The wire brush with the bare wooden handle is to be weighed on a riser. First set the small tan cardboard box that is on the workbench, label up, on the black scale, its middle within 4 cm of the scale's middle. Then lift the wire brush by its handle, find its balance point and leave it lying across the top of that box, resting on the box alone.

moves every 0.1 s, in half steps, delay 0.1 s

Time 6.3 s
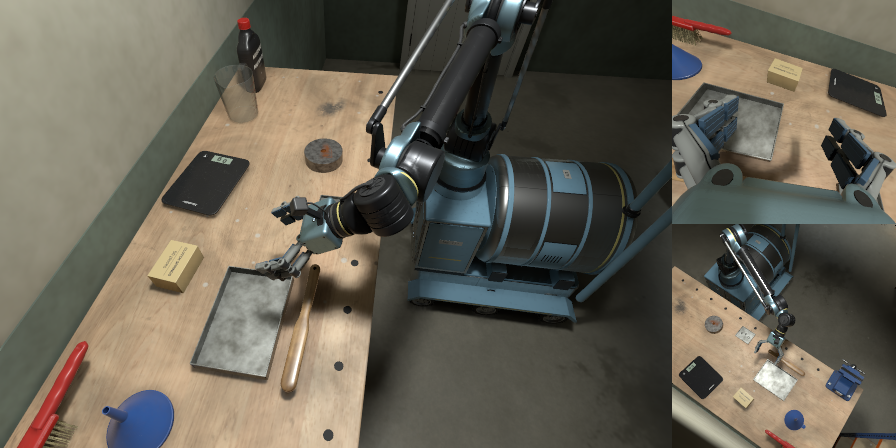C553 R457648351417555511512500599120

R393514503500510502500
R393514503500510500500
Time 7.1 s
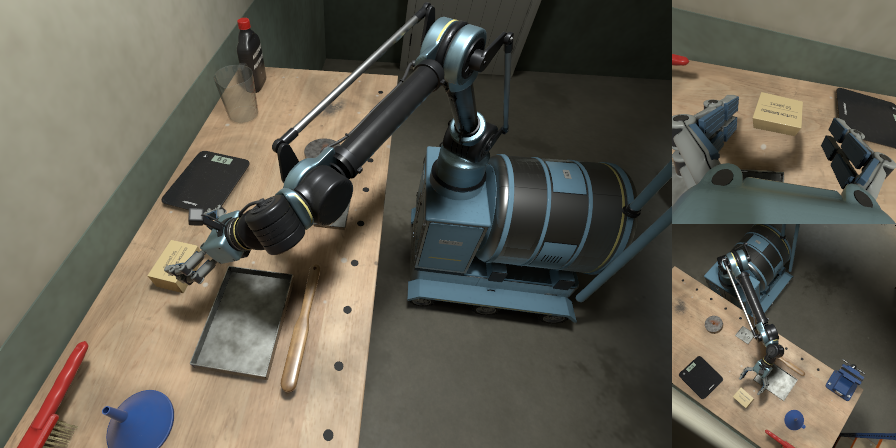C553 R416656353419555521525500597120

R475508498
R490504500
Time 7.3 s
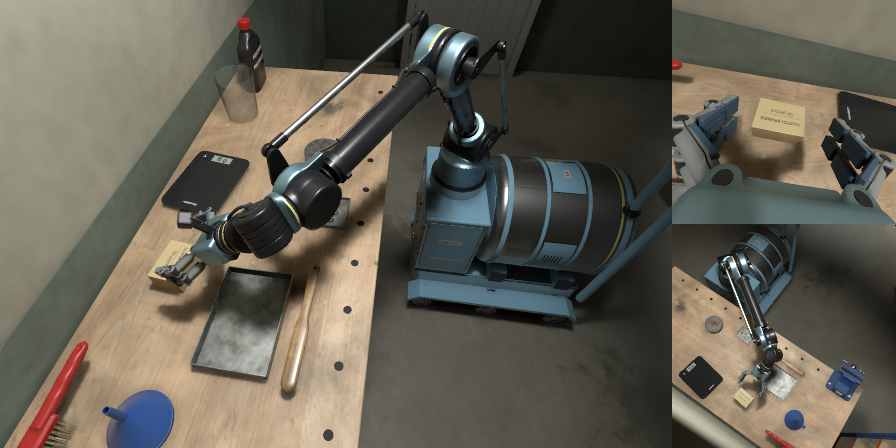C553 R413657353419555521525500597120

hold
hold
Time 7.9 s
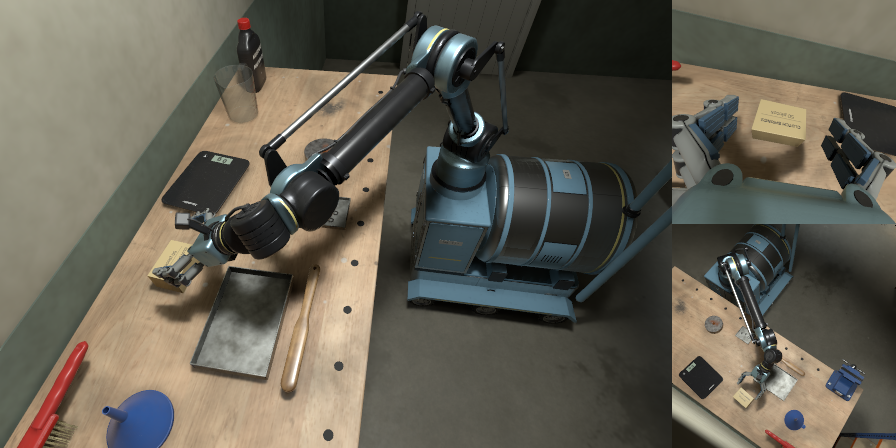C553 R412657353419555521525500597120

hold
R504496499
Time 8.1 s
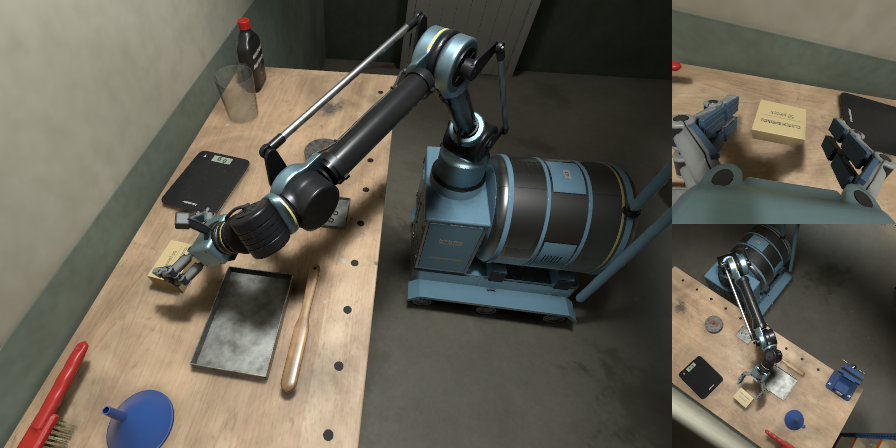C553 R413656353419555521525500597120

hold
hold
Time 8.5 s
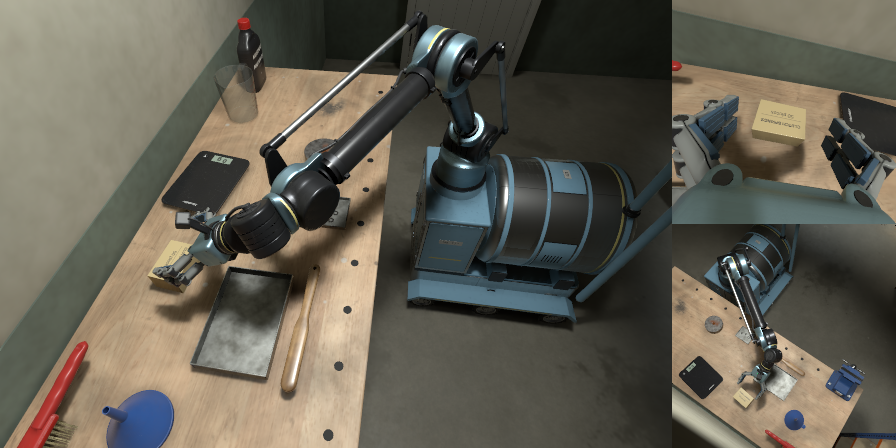C553 R412659353419555521525500597120

R477550506
R475554509
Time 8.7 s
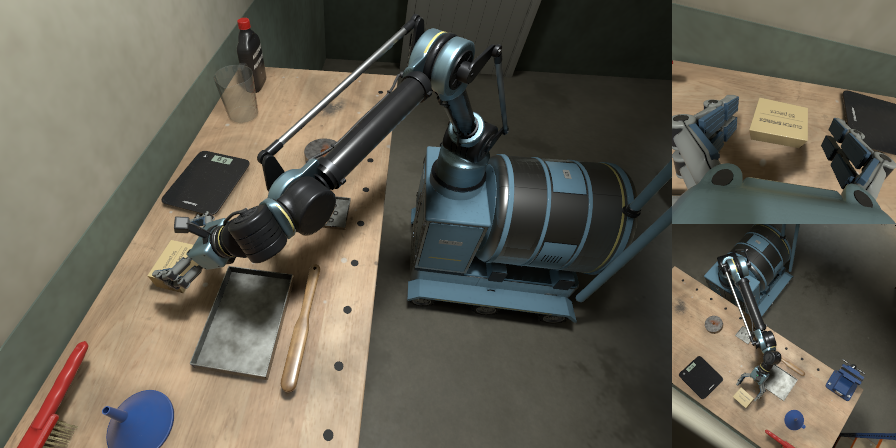C553 R410663354419555521525500597120

R477550508
R481542506
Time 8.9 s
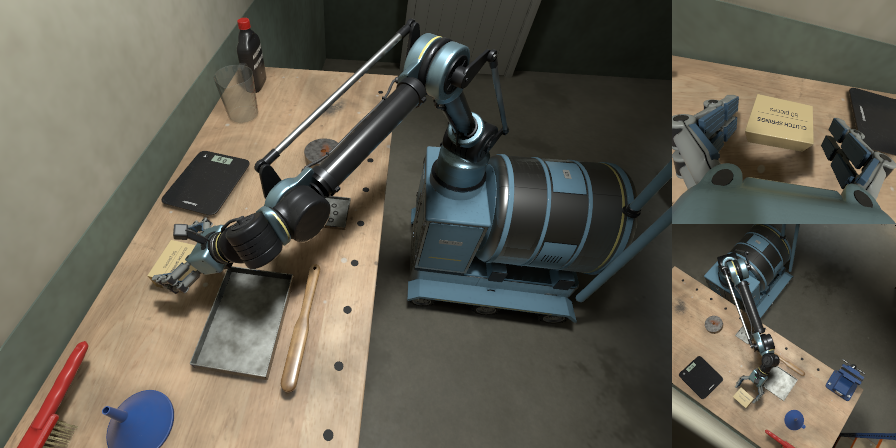C553 R407669355419555521525500597120

R487532504
R491524504
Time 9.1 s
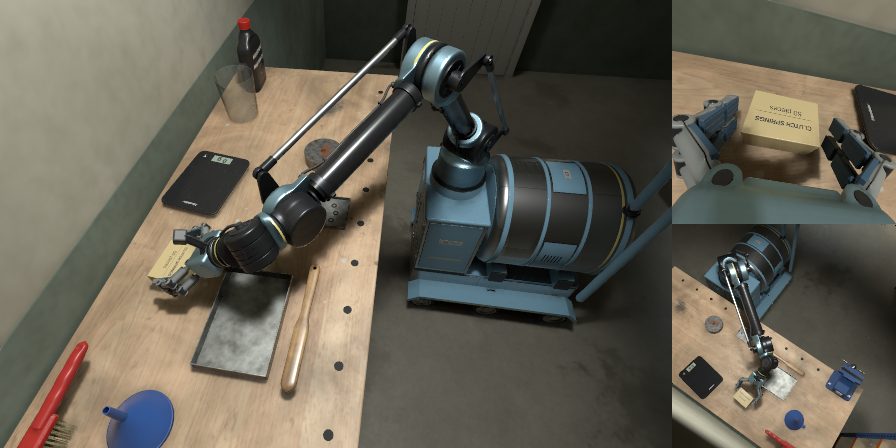C553 R404674356419555521525500597120

R496510501
hold
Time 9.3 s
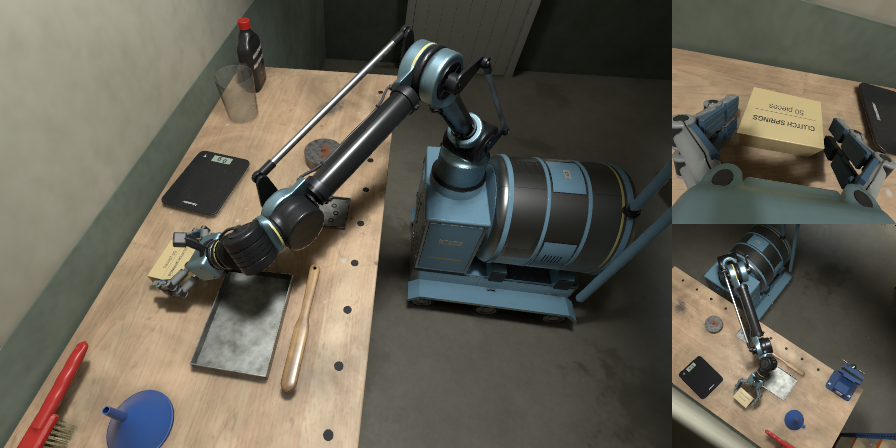C553 R404675356419555521525500597120

hold
hold
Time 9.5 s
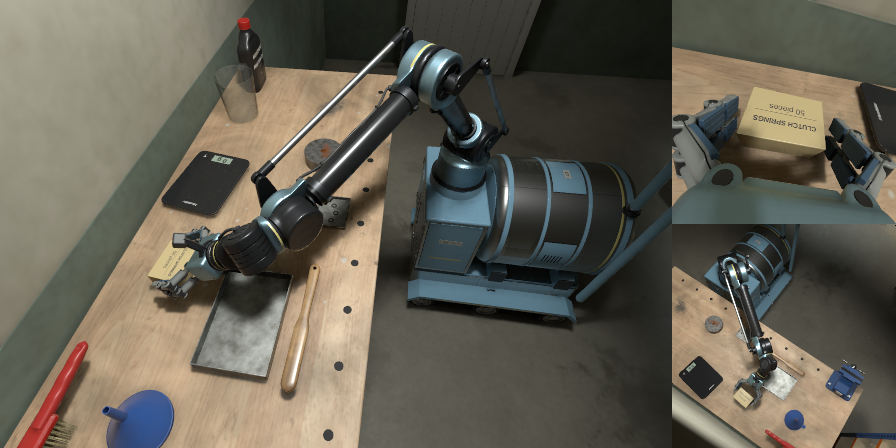C553 R404675356419555521525500597120

R502498500500500500477
hold
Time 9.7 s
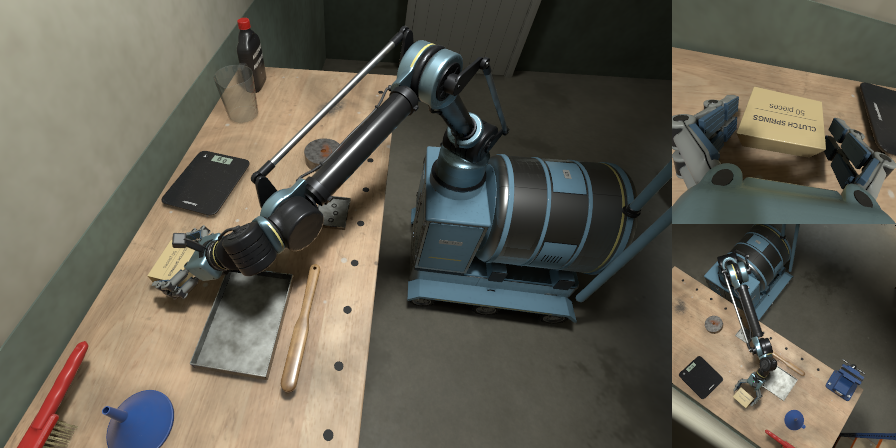C553 R404675356419555521525500597117

hold
hold
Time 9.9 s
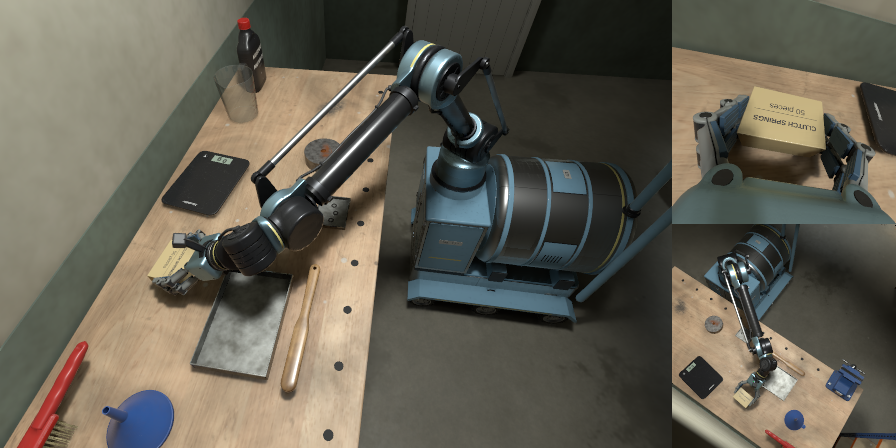C553 R404675356419555521525500597099

hold
hold
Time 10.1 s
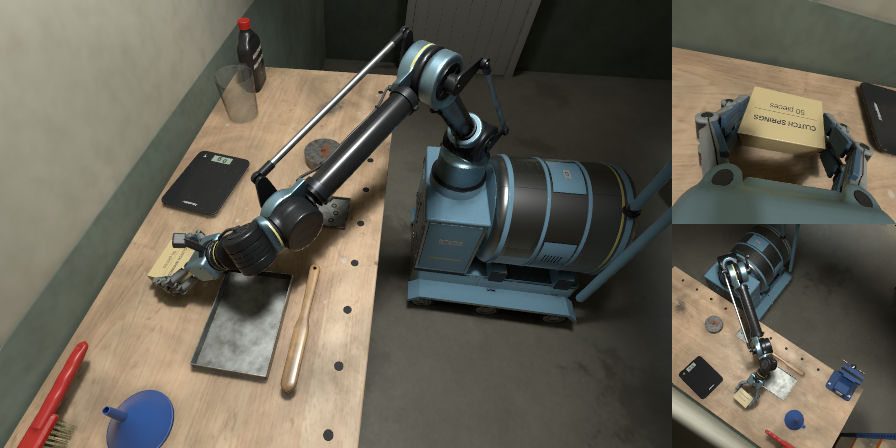C553 R404675356419555521525500597099

R502498500500500500497
hold
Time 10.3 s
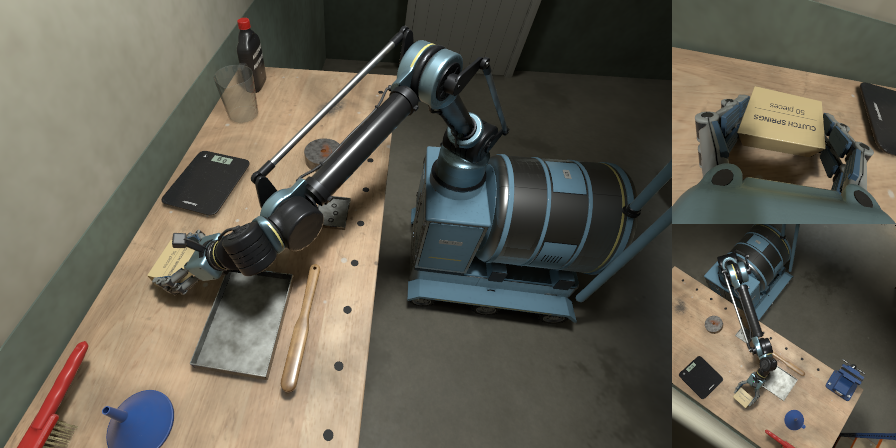C553 R404675356419555521525500597099

R500498500
hold
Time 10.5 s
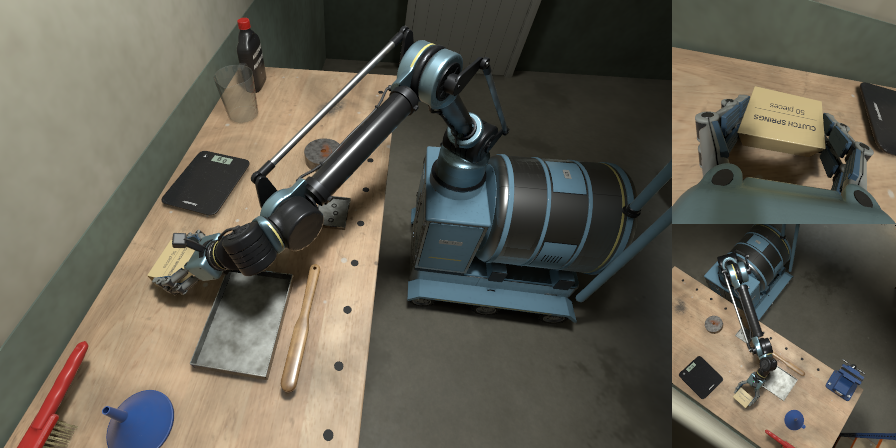C553 R404675356419555521525500597099

hold
hold
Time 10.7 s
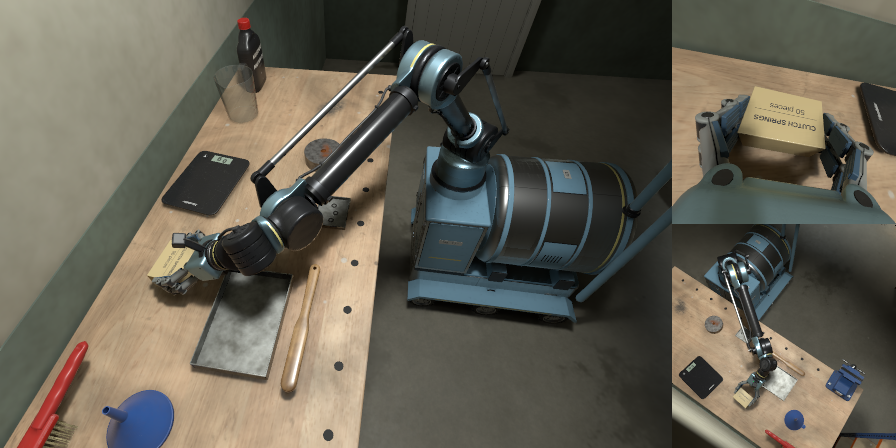C553 R404675356419555521525500597099

R500476502
R502452510500498500500
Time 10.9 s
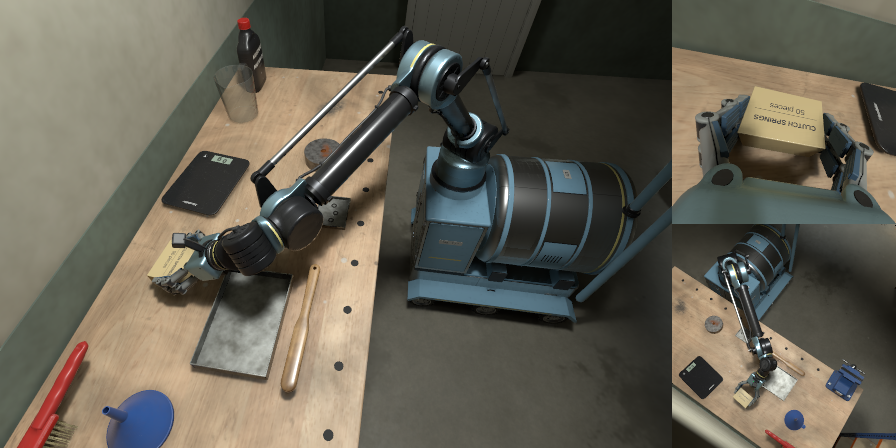C553 R403672356419555521525500597099

R505436536498494500500
R503436562498490500500
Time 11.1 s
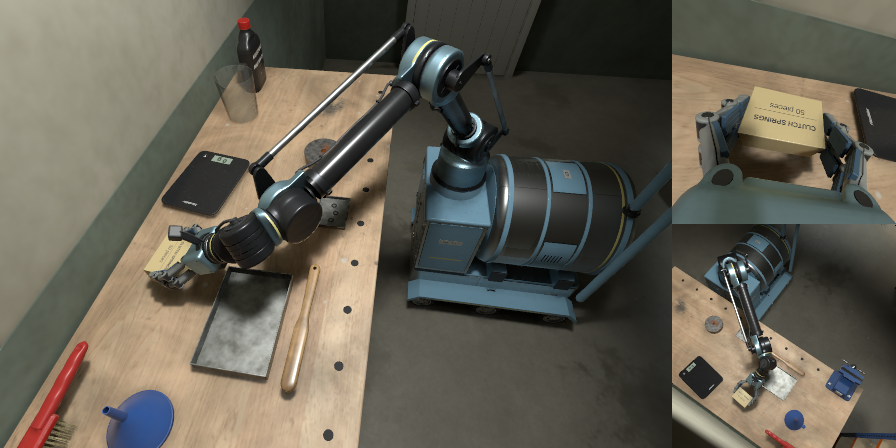C553 R404665361419555519523500597099

R504452587500486500500
R504472599500482500500
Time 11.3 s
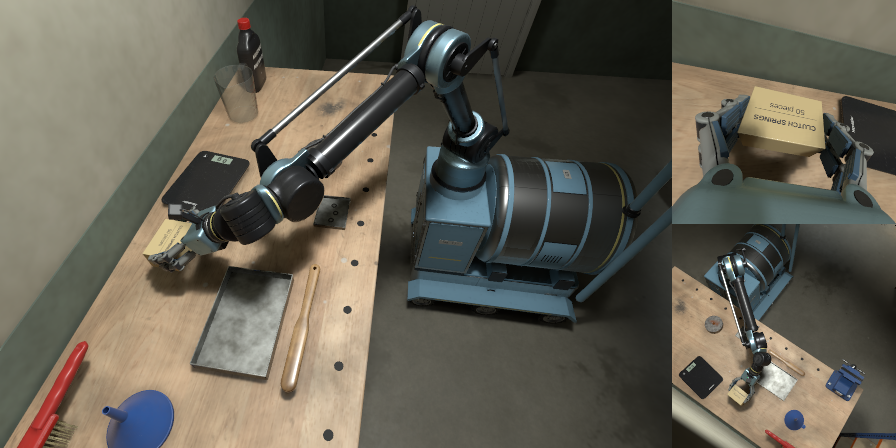C553 R404662368418556515519500598099

R505484605500482502500
R505492607500482502500
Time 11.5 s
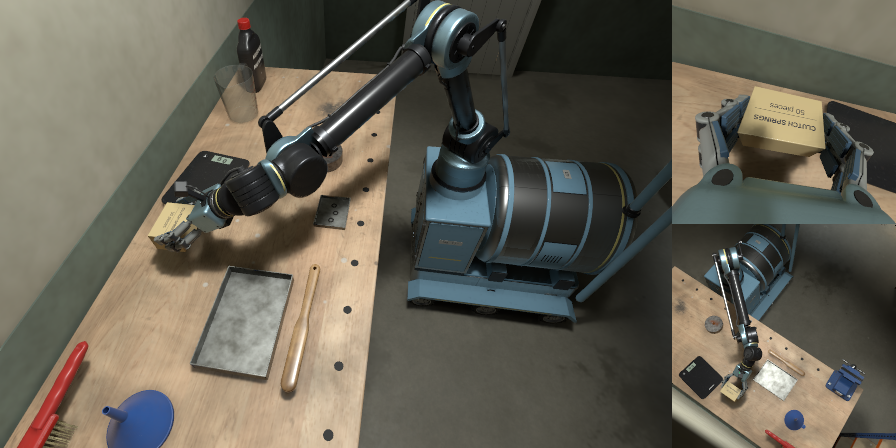C553 R404660379417555509511500599099

R505496607500482500500
R503496607500484500500
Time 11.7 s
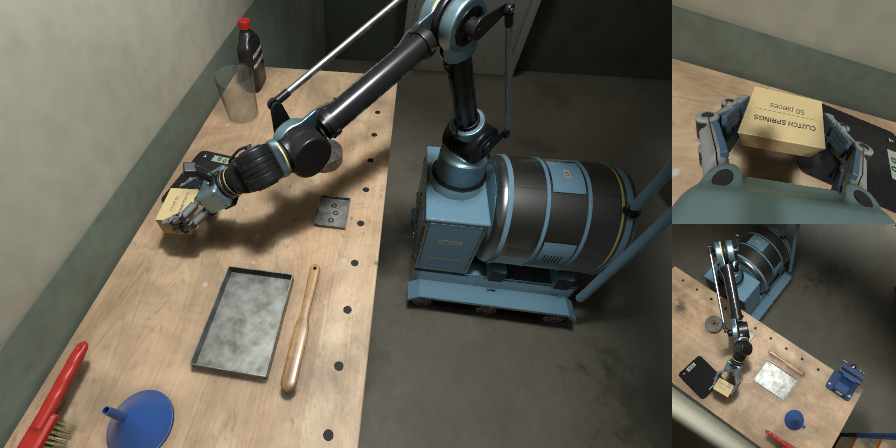C553 R404660394417555502503501600099

R503496605500484500500
R505498603500482500500
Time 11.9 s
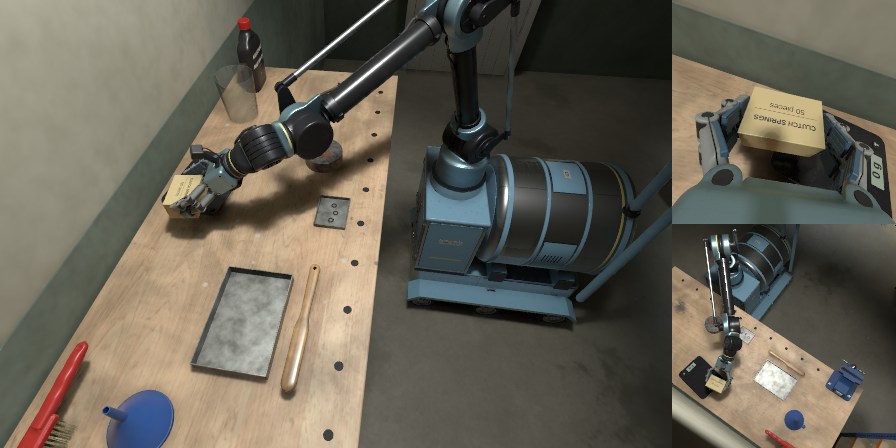C553 R404660403417555498498501600099

R504502599500482500500
R505508593502486500500
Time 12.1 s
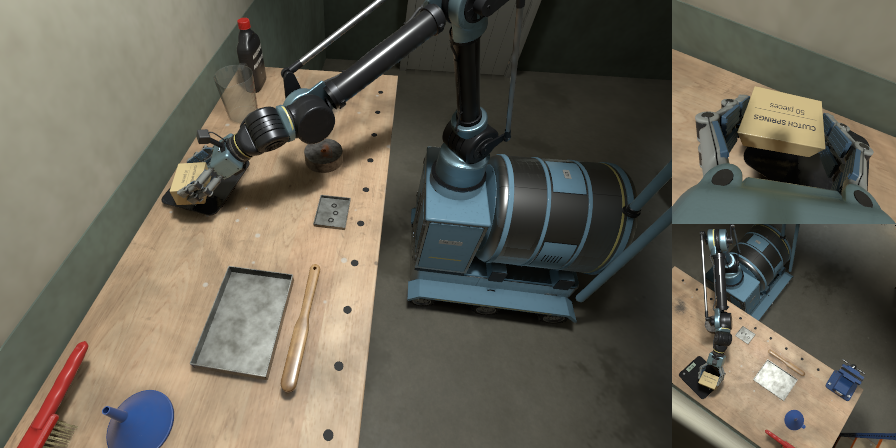C553 R404661414417555491490501600099

R504516577502488500500
R505522558500490500500
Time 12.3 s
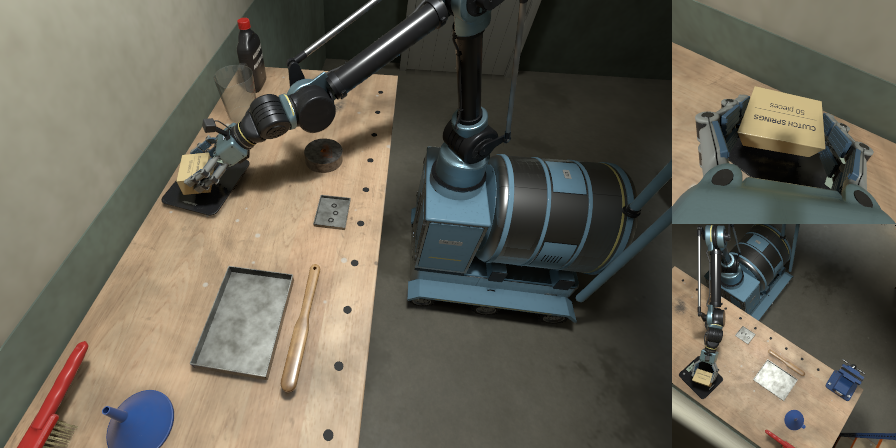C553 R404663423418555488485500599099

R502526534500494500500
R503524514
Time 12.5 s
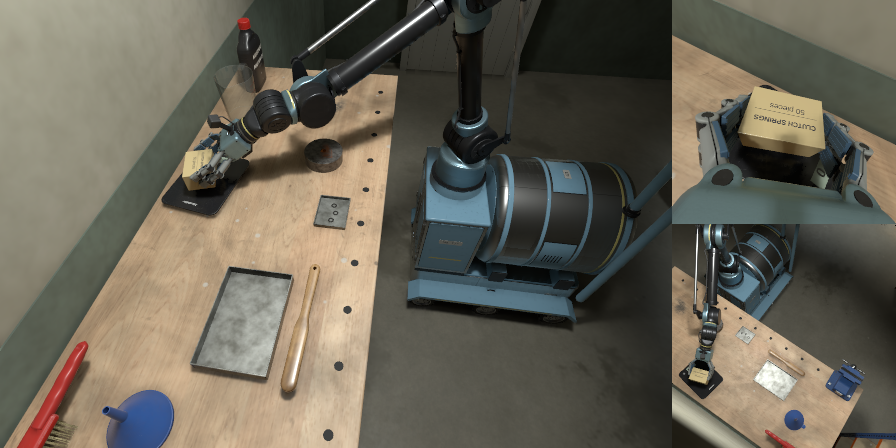C553 R404666427418555485483501598099

R501514504
hold
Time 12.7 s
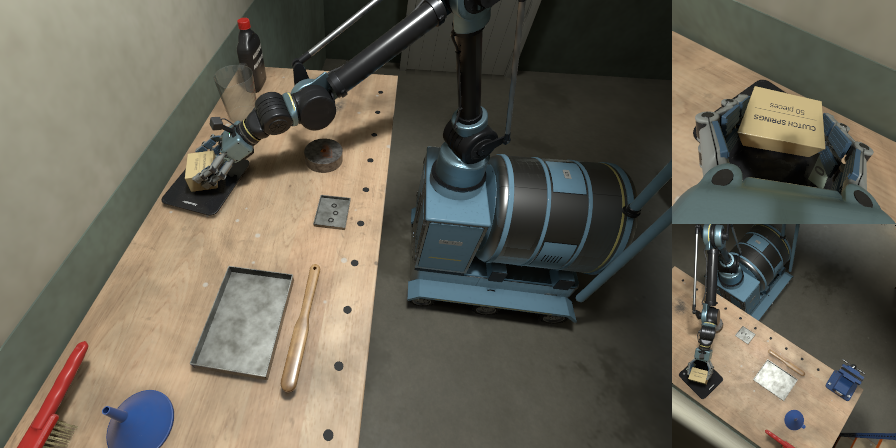C553 R404668428418555485483501598099

hold
R504496497
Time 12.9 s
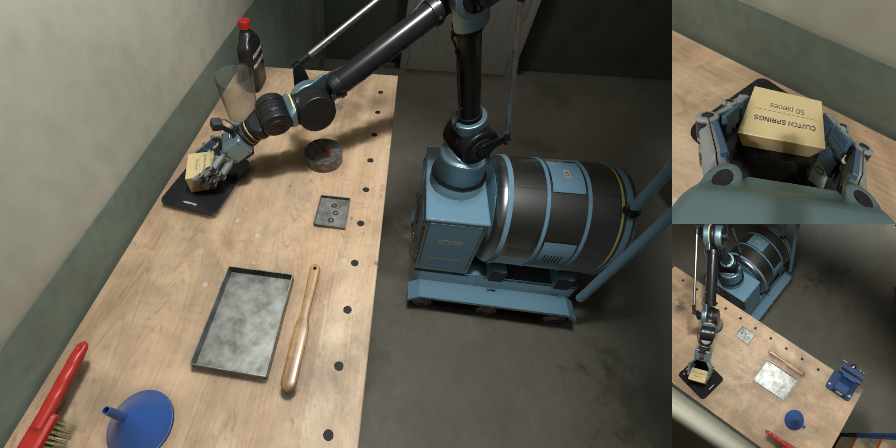C553 R404668428418555485483500598099

R504496497500498500500
hold
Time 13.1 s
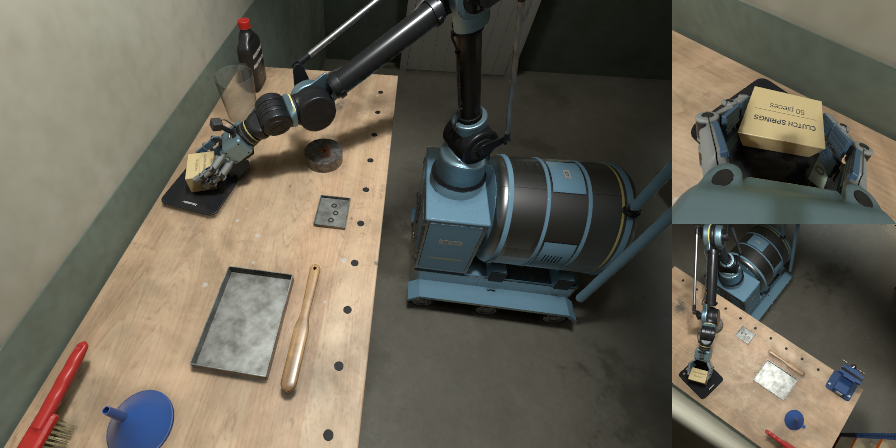C553 R404668427418555485482500598099

R502498500
R502502500
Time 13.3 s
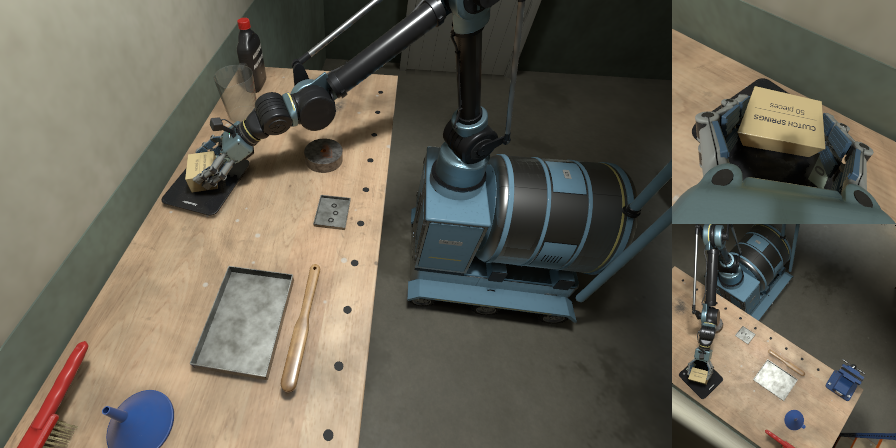C553 R404668427418555485482500598099

R502504500
R502504500
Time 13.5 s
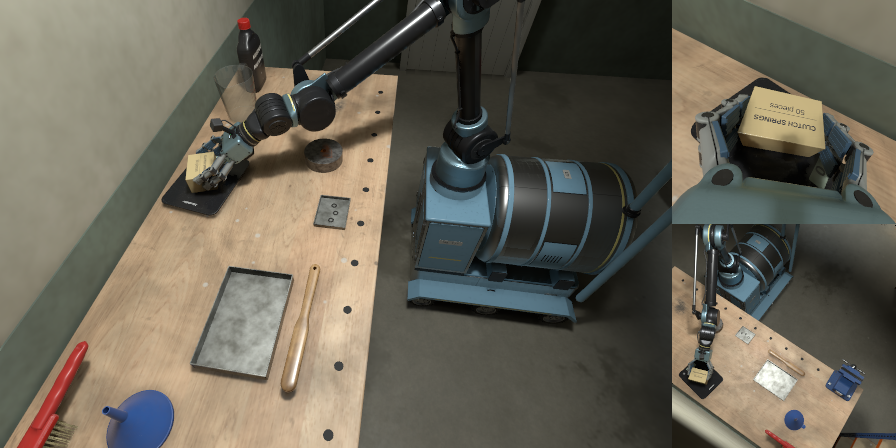C553 R404669428418555485482500598099

R502504500
R504504499
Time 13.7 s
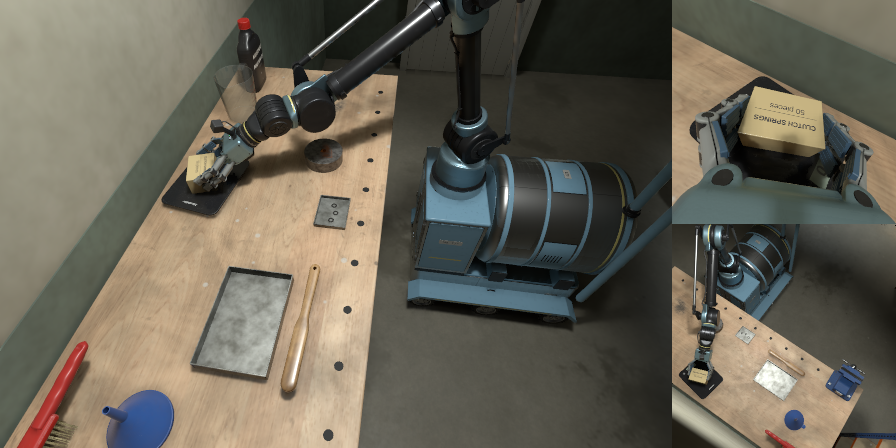C553 R404670428418555485482500598099

R504504499
R502496500
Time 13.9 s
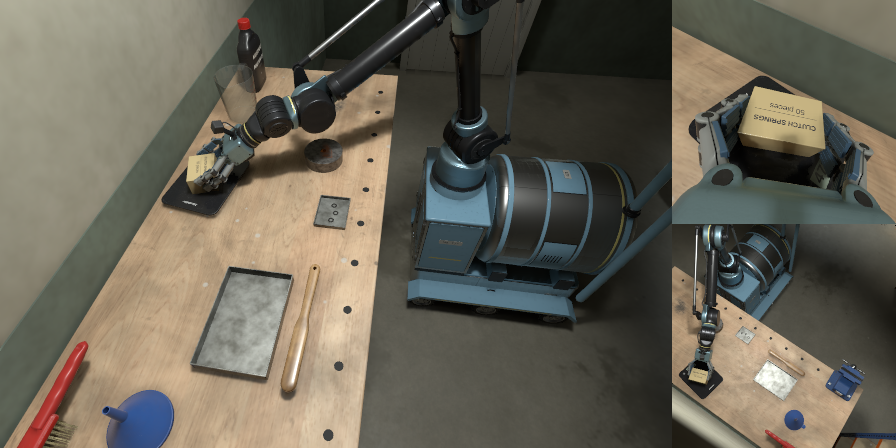C553 R404670428418555485482500598099

hold
hold
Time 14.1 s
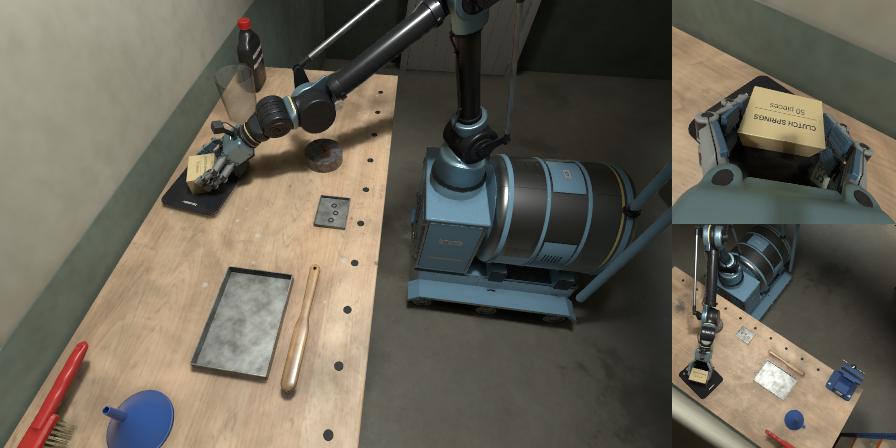C553 R404670428418555485482500598099

hold
hold
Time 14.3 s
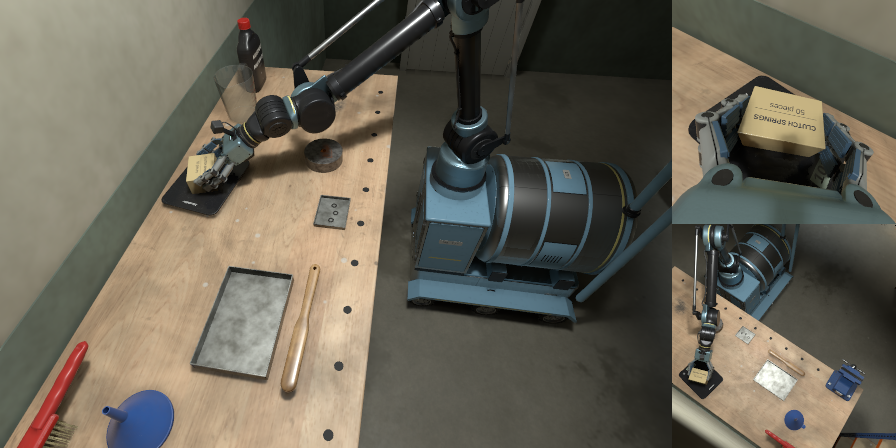C553 R404670428418555485482500598099

hold
R504496499500500500521
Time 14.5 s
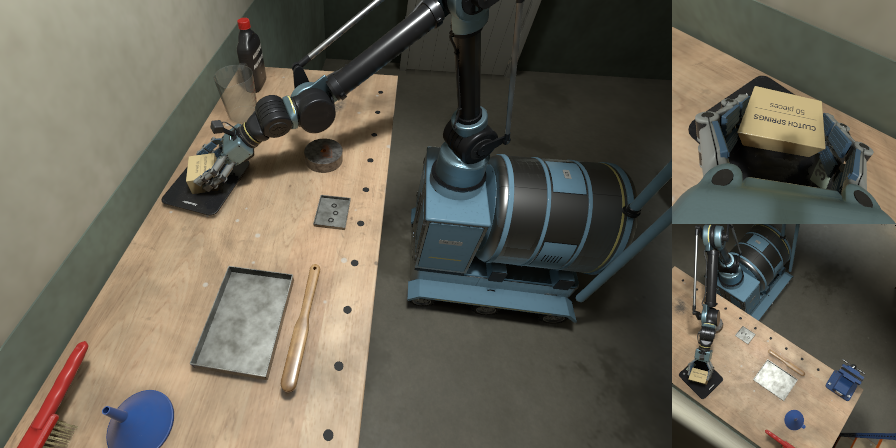C553 R404670428418555485482500598099

hold
hold
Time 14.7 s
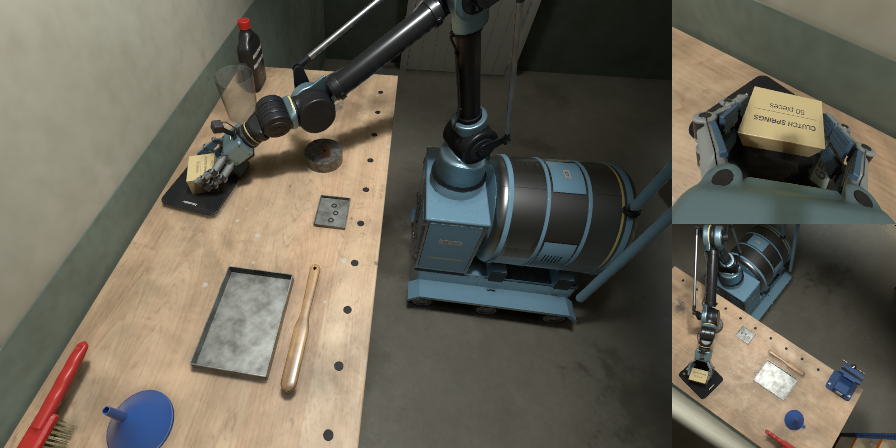C553 R404670428418555485482500598116

R502498498
hold
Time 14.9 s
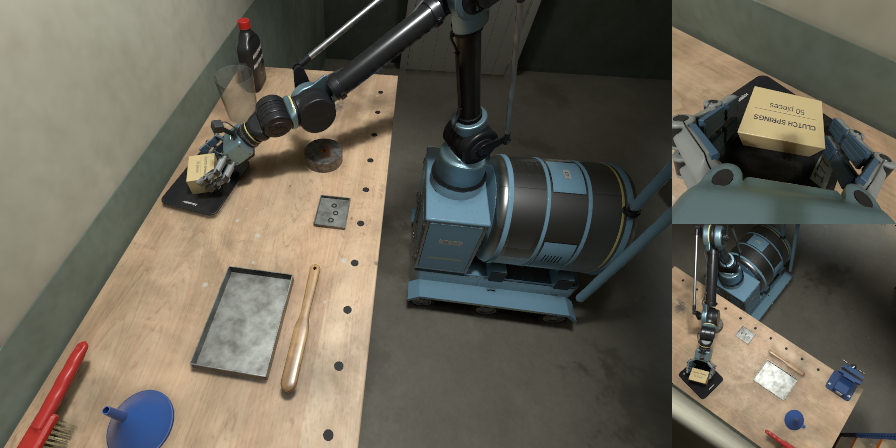C553 R404670428418555485482500598120

hold
hold
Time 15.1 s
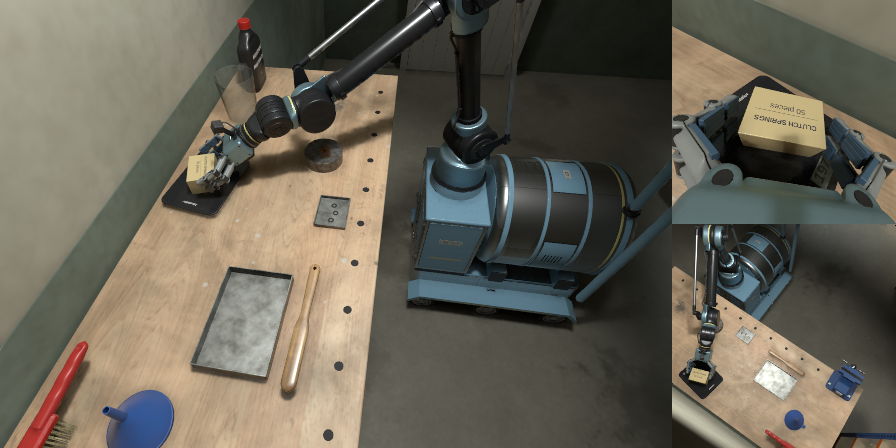C553 R404670427418555485482500598120

R511474502
R519448503
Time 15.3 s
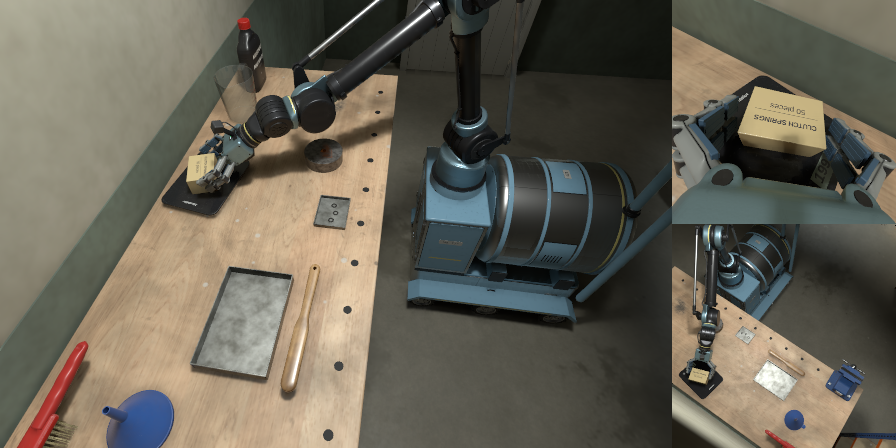C553 R404668428418555485482500598120

R532426496501498504500
R540418487499496508500
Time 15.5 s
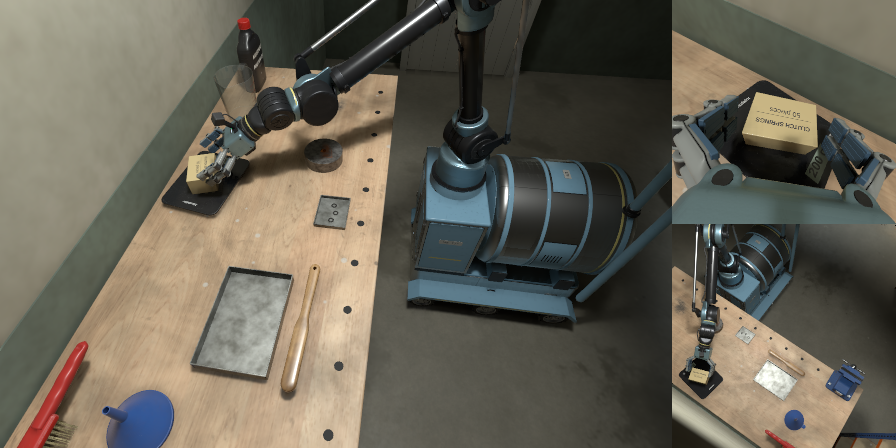C553 R407661428418555484481500598120

R548430471495494519500
R549452456494494532500
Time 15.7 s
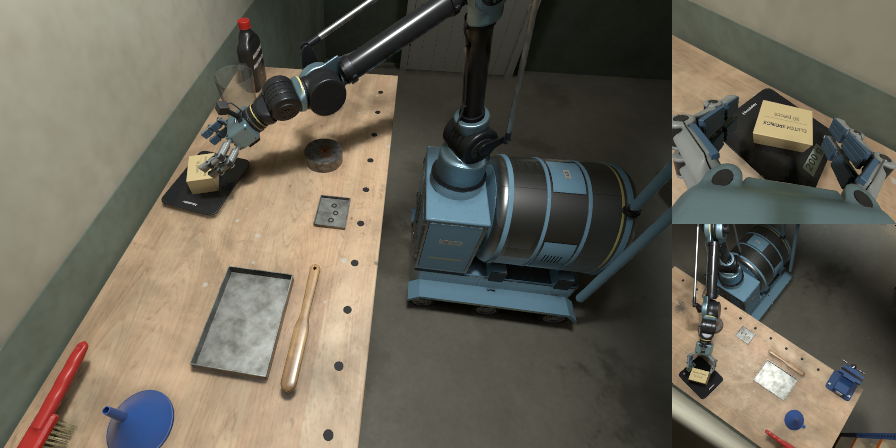C553 R412653425415550482479500598120

R548466449491496538500
R544474449491496538500
